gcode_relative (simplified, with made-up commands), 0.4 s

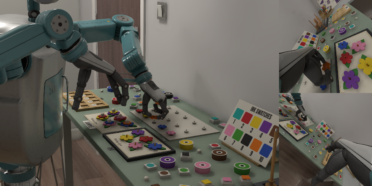R 361 -324 263, 0 0 -100, 86 50 0, 96, tips 15 -12 123, 21 106 124, 4 106 125. L 468 132 67, 0 0 -100, -87 50 0, 13, tips 17 -26 107, 17 -65 108, 6 -44 70. Base. Camera 562 -1302 564, -10 96 -27, 99 10 0

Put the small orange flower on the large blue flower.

T2 G91 G1 X7.5 Y-88.3 Z-21.7 A0.0 B0.0 C0.0 S11.6
